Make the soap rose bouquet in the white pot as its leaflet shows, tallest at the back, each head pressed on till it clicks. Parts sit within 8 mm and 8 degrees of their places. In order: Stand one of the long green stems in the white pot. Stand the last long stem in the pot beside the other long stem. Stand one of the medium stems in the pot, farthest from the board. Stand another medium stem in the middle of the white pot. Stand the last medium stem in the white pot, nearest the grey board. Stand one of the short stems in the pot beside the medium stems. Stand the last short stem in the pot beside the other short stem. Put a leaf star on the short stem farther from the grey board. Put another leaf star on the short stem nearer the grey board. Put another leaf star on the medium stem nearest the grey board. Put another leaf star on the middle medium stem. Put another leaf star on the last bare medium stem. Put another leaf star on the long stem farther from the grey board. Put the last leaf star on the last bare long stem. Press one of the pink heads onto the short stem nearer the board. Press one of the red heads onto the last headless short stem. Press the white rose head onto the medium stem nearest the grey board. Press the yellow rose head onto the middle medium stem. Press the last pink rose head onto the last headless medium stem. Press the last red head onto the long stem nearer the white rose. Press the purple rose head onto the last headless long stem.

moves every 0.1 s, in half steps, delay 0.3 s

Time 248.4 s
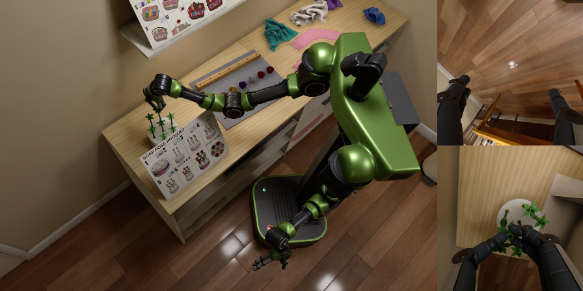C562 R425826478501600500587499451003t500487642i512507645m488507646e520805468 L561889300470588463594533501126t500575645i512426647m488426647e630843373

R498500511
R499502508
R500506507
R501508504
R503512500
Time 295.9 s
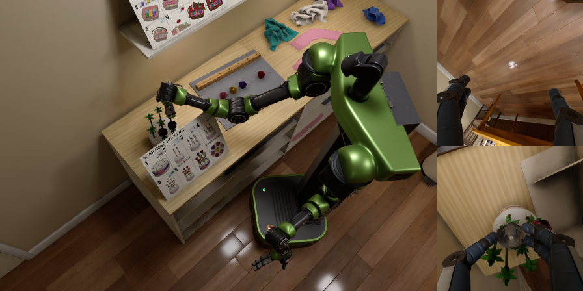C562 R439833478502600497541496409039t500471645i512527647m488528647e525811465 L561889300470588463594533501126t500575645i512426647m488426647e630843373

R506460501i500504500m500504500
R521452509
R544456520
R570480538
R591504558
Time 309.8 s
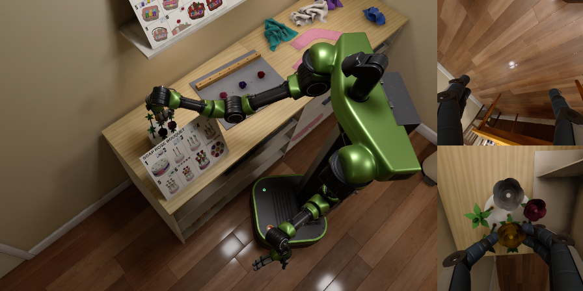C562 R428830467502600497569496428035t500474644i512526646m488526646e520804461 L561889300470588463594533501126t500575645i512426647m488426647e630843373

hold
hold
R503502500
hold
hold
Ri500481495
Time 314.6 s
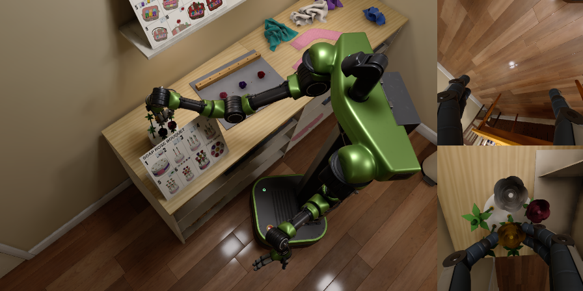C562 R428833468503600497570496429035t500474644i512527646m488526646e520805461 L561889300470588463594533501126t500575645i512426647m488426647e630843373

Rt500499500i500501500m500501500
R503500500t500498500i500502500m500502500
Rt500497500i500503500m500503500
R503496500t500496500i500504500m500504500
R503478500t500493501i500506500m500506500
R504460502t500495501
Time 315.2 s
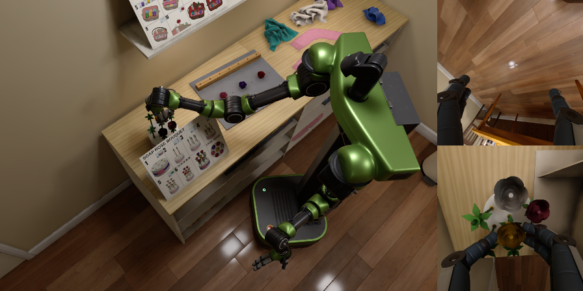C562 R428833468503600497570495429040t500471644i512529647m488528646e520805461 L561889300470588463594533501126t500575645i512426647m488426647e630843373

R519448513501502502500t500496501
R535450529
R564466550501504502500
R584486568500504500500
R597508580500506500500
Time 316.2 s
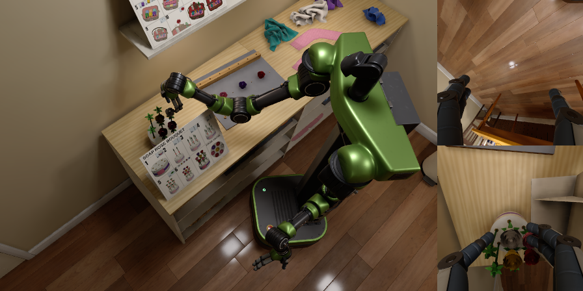C562 R449827485501600498567497426053t500464645i512535647m488534646e531819470 L561889300470588463594533501126t500575645i512426647m488426647e630843373

R595554577502506499500
R595554577
R594556575500506500500
R594554575501506502500
R594556575503506500500
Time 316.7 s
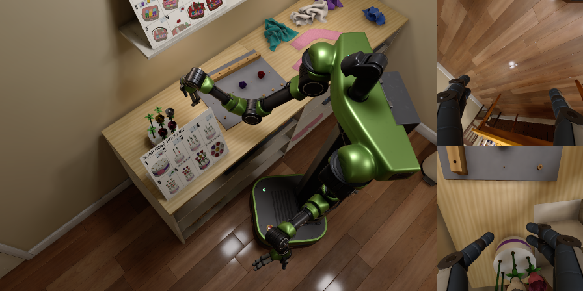C562 R467837501501600498564498423053t500464645i512535647m488534646e545830475 L561889300470588463594533501126t500575645i512426647m488426647e630843373

R594556575503506500500
R593556574
R592556572501506502500
R588556567
R582552562503506500500
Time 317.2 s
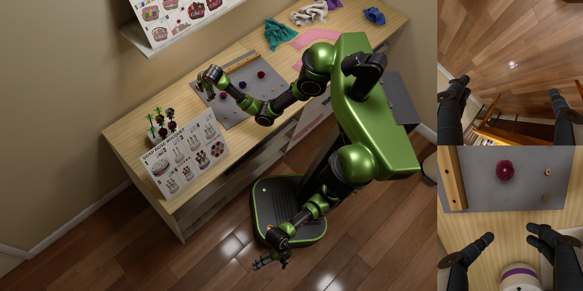C562 R487849517501600499561499421053t500464645i512535647m488534646e563839478 L561889300470588463594533501126t500575645i512426647m488426647e630843373

R566542551
R550530538502504499500
R532520524500504500500
R519510513
hold
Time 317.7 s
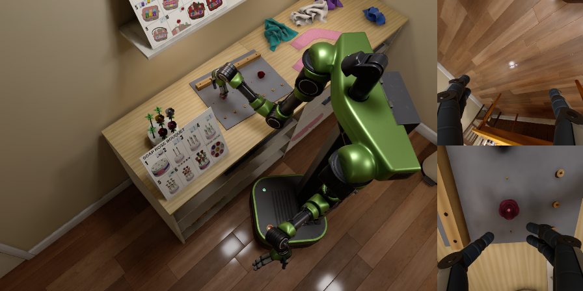C562 R504860531500600500558500419053t500464645i512535647m488534646e579844477 L561889300470588463594533501126t500575645i512426647m488426647e630843373

hold
hold
hold
hold
R502500499
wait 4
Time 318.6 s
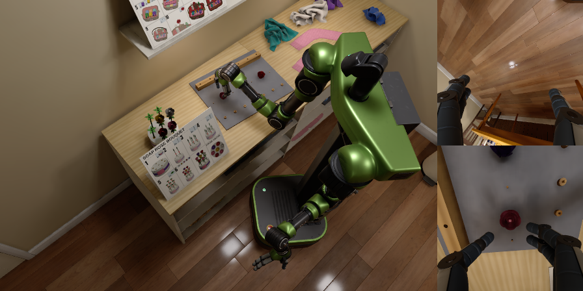C562 R507862533500600499557499418053t500464645i512535647m488534646e582845477 L561889300470588463594533501126t500575645i512426647m488426647e630843373

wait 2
R510510503
R515522507
R519536509
R515544507
R511546505
R506542501
R503526500
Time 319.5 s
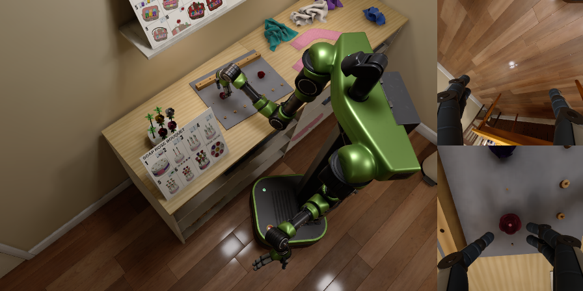C562 R509867534500600499557499418053t500464645i512535647m488534646e584846475 L561889300470588463594533501126t500575645i512426647m488426647e630843373

hold
hold
hold
hold
Rt500505500i500495500m500495500
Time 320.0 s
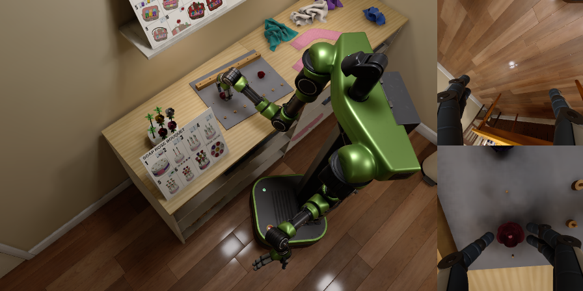C562 R509873534500600499557499418053t500464645i512535647m488534646e586846474 L561889300470588463594533501126t500575645i512426647m488426647e630843373

hold
Rt500505500i500495500
Rt500505500i500495500m500495500
Rt500505500i500495500m500495500
Rt500505500i500495500
Rt500502500i500499500m500499500
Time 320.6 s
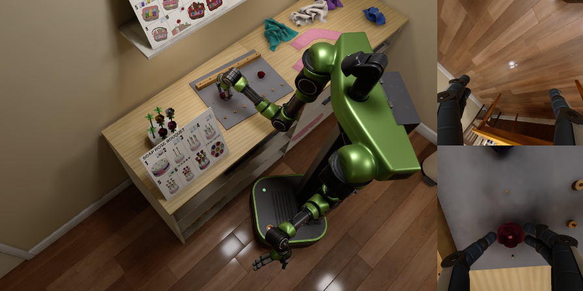C562 R509873534500600499557499418044t500469645i512530647m488530646e586846474 L561889300470588463594533501126t500575645i512426647m488426647e630843373

R502500499t500505498i500497499m500497499
Rt500509497i500494498m500494498
Rt500510497i500492498m500492498
Ri500492498
hold
hold
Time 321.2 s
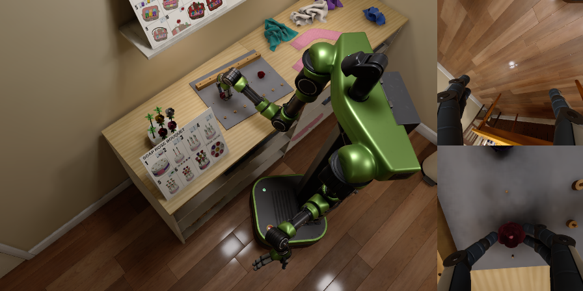C562 R509874534500600499557499418038t500472645i512528646m488528646e586846474 L561889300470588463594533501126t500575645i512426647m488426647e630843373

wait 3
R503488500
R503476500
R502468499
R500466497
R496464495
R490464493502498499500
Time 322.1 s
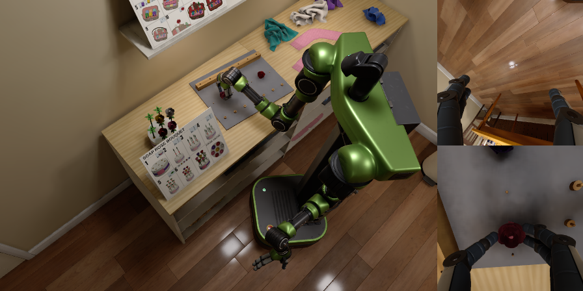C562 R509872534500600499557499418038t500472645i512528646m488528646e586846474 L561889300470588463594533501126t500575645i512426647m488426647e630843373

R472458478500494500500
R453452465500492500500
R432442450500490500500
R418434441499490498500
R410430434499488498500
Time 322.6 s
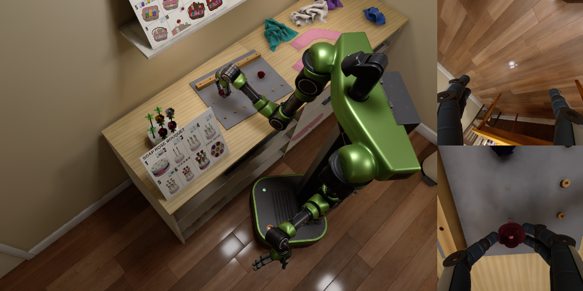C562 R506864532500600500558500419038t500472645i512528646m488528646e583845476 L561889300470588463594533501126t500575645i512426647m488426647e630843373

R406428432497488500500
R406430432498488501500
R406430432498490501500
R407432429500490500500
R407432429499490498500
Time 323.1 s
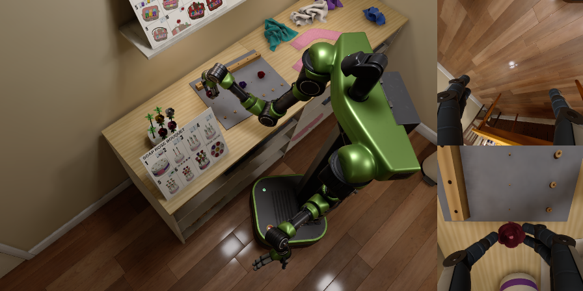C562 R488850520501600499565499424038t500472645i512528646m488528646e568841479 L561889300470588463594533501126t500575645i512426647m488426647e630843373

R407432429499488498500
R407432429497488500500
R407432429498488501500
R407434429498490501500
R407434429498490501500
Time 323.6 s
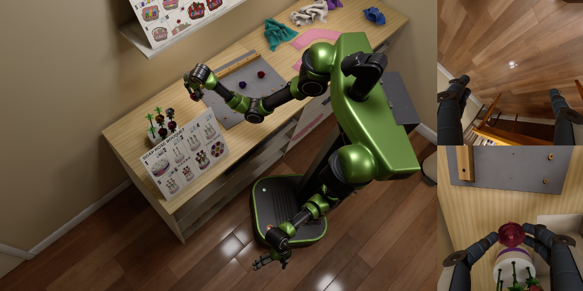C562 R468836505502600499570498429038t500472645i512528646m488528646e549832478 L561889300470588463594533501126t500575645i512426647m488426647e630843373

R407434429500490500500
R404440426500488500500
R405448423498488501500
R403462417498488501500
R405478413498490501500
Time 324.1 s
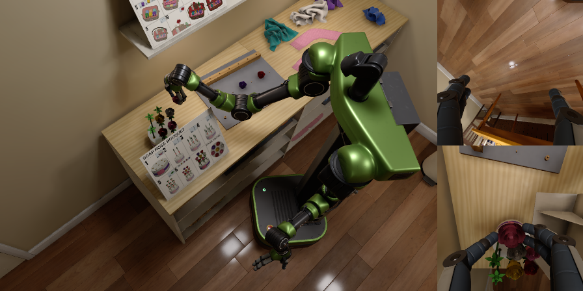C562 R447822490503600499576497435038t500472645i512528646m488528646e531818473 L561889300470588463594533501126t500575645i512426647m488426647e630843373

R409500408498490501500
R412518406498490501500
R420536410500490503500
R433546418500490503500
R450548435500490503500
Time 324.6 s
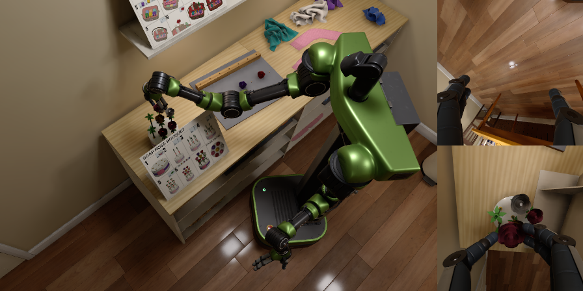C562 R426817472504600498581495441038t500472645i512528646m488528646e517800465 L561889300470588463594533501126t500575645i512426647m488426647e630843373

R465540451498492501500
R479528471498494501500
R491518484498494501500
hold
R500504497
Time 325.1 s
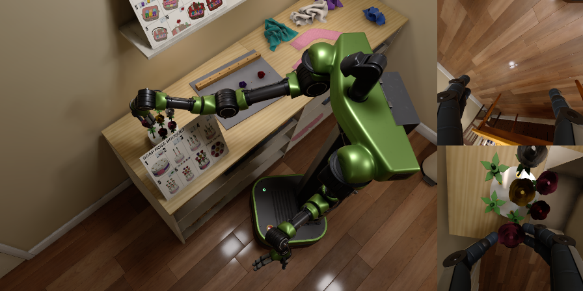C562 R413827456505600498585495447038t500472645i512528646m488528646e510785457 L561889300470588463594533501126t500575645i512426647m488426647e630843373

hold
hold
hold
hold
hold
hold
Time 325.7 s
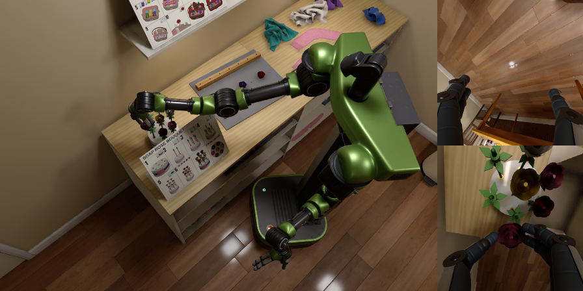C562 R412828455504600498586495449038t500472645i512528646m488528646e510784456 L561889300470588463594533501126t500575645i512426647m488426647e630843373

R506498501t500515496i500487497m500487497
R510498503501500502500t500522493i500482495m500482495
R515498504t500522492i500481494m500481494
R516498505t500522492
R516498505i500481494
R516500505
R515500504
R517500503
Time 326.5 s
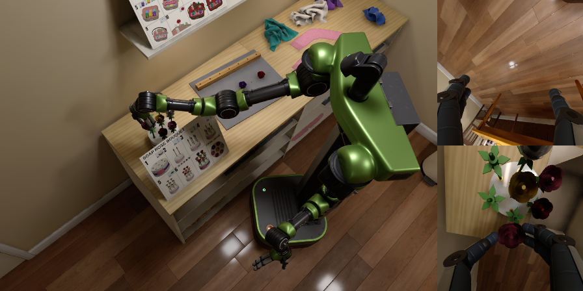C562 R414828455503600498586496449037t500473645i512527646m488527646e512788456 L561889300470588463594533501126t500575645i512426647m488426647e630843373

R517500503
R515500504
R512502503
R510506503
R507510503
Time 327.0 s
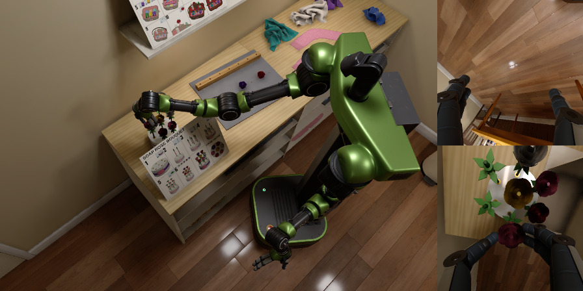C562 R417828456503600498586496449037t500473645i512527646m488527646e514793457 L561889300470588463594533501126t500575645i512426647m488426647e630843373

R504512502
R503512500
R501512502
R501514502
R500516503
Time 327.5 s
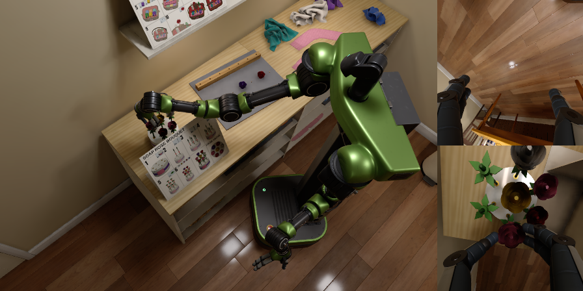C562 R418830457503600498586496449037t500473645i512527646m488527646e515795457 L561889300470588463594533501126t500575645i512426647m488426647e630843373

R500518503
R500520503
R501520504
hold
hold
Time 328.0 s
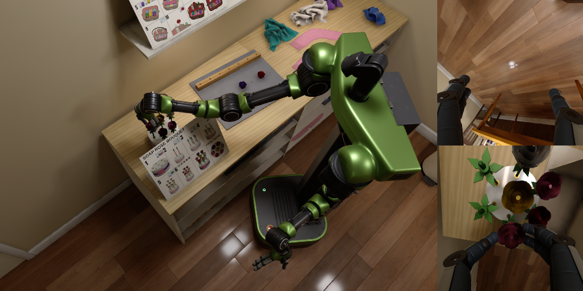C562 R417832457503600498586497449036t500473644i512527646m488527646e515795457 L562889300470588463594533501126t500575645i512426647m488426647e630843373

hold
R503508500t500516495i500486496m500486496
R503502500t500506499i500495499m500495499
R503500500t500499500i500501500m500501500
Rt500498500i500502500m500502500
Rt500497500i500503500m500503500
R504496502t500496500i500504500m500504500
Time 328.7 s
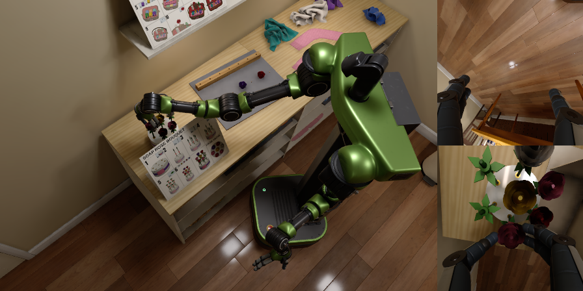C562 R417832457503600498586496449037t500473644i512527646m488527646e515795458 L561889300470588463594533501126t500575645i512426647m488426647e630843373

R503476500t500494500i500505500m500505500
R507458503500502500500t500495501m500504501
R523448518500506500500
R547450538500512500500
R575464562500516500500t500499500
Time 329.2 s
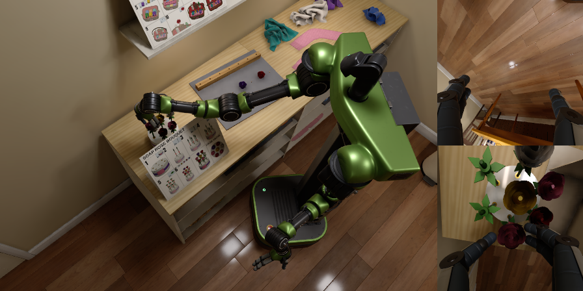C562 R417831457503600498586496449049t500467645i512533646m488533646e514794458 L561889300470588463594533501126t500575645i512426647m488426647e630843373

R593478578500520500500
R606492589502522499500
R610502591502522499500
R612510590502522499500
R612516587502522499500
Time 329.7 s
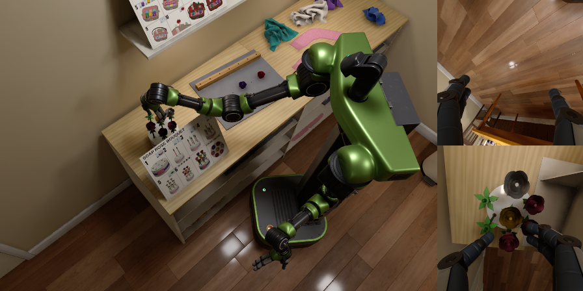C562 R429823468502600498580497441053t500464645i512534646m488535647e521806463 L561889300470588463594533501126t500575645i512426647m488426647e630843373

R612522587500524497500
R612526587500524497500
R611530585500524497500
R611532585502524499500
R610534584502522499500
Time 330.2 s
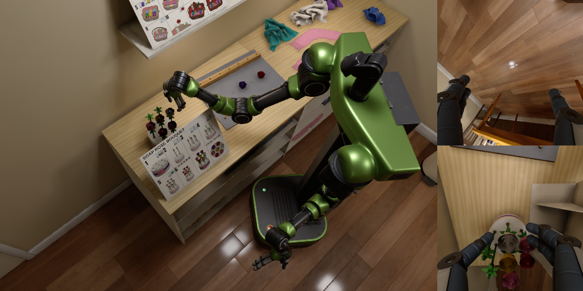C562 R450825485502600498571498429053t500464645i512534646m488535647e532819469 L561889300470588463594533501126t500575645i512426647m488426647e630843373

R611534585502522499500
R608534585502522499500
R608534585502524499500
R609534582502524499500
R609534582502524499500
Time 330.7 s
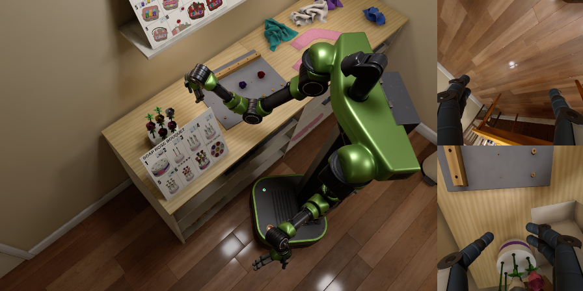C562 R473832503501600498558498418053t500464645i512534646m488535647e547831476 L561889300470588463594533501126t500575645i512426647m488426647e630843373

R609532582502522499500
R610532584502522499500
R610532584502522499500
R609534582500522500500
R609534582503522500500
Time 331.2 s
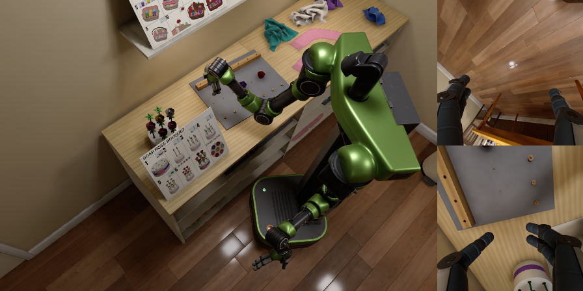C562 R496840521501600498543498410053t500464645i512534646m488535647e564839480 L561889300470588463594533501126t500575645i512426647m488426647e630843373

R609534582503524500500
R609534582502524499500
R609532582502524499500
R609532582502522499500
R609534579503522500500
